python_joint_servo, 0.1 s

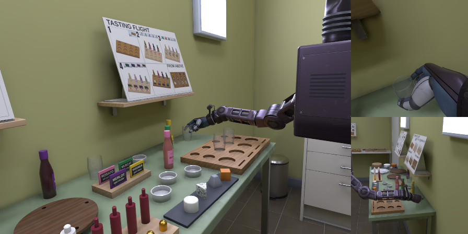R joints 49 24 -28 52 76 -38 24, 706 -157 903, 26 81 -53, 95 -31 0, 28, tips 13 11 105, 13 67 105, 5 37 56, -8 34 51, -18 33 45. Torso joints 656. Base. Camera -90 658 1178, 73 -67 -18, -68 -73 -4
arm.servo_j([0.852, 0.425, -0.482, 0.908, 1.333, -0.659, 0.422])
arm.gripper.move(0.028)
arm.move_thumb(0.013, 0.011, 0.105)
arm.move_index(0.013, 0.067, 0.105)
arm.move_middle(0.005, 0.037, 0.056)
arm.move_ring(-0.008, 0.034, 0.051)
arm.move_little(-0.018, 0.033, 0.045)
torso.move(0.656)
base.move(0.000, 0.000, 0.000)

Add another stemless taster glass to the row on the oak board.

arm.servo_j([0.849, 0.444, -0.488, 0.955, 1.307, -0.671, 0.477])
arm.gripper.move(0.014)
arm.move_thumb(0.014, 0.032, 0.101)
arm.move_index(0.015, 0.044, 0.100)
arm.move_middle(0.005, 0.037, 0.054)
arm.move_ring(-0.008, 0.034, 0.049)
arm.move_little(-0.018, 0.033, 0.044)
